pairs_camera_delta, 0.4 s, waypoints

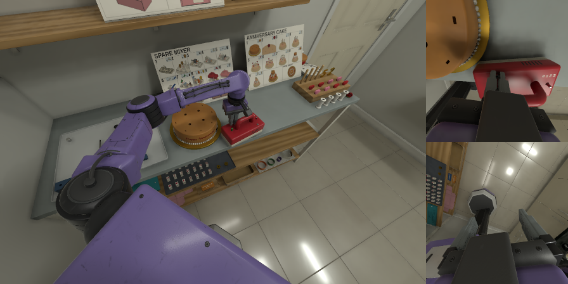R 424 132 212, 0 57 82, 86 42 -29, 94. L 92 -98 728, 0 57 82, 96 -22 16, 8. Base. Head 31 55. Camera 624, 0 -57 -82

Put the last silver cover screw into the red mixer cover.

R: position x=+0 y=+0 z=+0 | L: position x=+0 y=+1 z=+2 rotation rx=+0.0 ry=+3.1 rz=+4.5 grip=-8 | base forward=+0 left=+0 turn_left=+0.0 | head pan=-0.1 tilt=+0.0
